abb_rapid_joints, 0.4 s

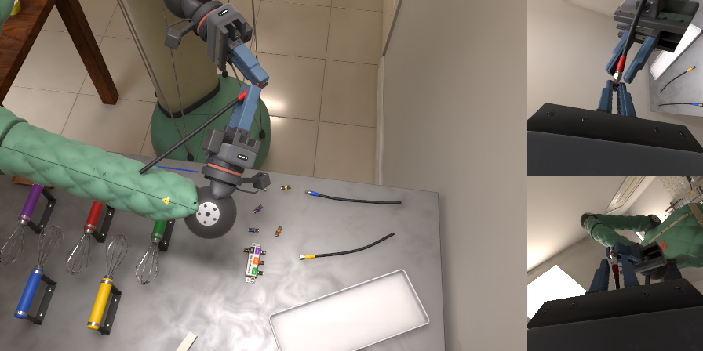R joints 56 60 -72 95 10 90 25, 674 -296 1212, -43 78 45, -70 3 -71, 22. L joints 109 -7 -117 113 -150 100 -142, 664 -266 1217, 98 -3 -21, -21 1 -98, 10. Torso joints 830. Camera 1067 -600 1814, -37 32 -87, 65 76 0
T_ROB_R: MoveAbsJ [56.3,60.3,-71.7,95.1,9.7,90.3,25.4], vmax, fine, tool0;
T_ROB_R: g_MoveTo 21.8;
T_ROB_L: MoveAbsJ [109.5,-6.9,-117.1,113.3,-149.8,100.5,-141.7], vmax, fine, tool0;
T_ROB_L: g_MoveTo 10.0;
Set_torso [830.3];

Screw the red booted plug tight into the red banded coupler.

T_ROB_R: MoveAbsJ [60.8,59.0,-64.4,94.6,-20.1,95.6,-6.0], vmax, fine, tool0;
T_ROB_L: MoveAbsJ [109.4,-6.9,-117.1,113.4,-149.9,100.6,-141.7], vmax, fine, tool0;
T_ROB_L: g_MoveTo 0.3;
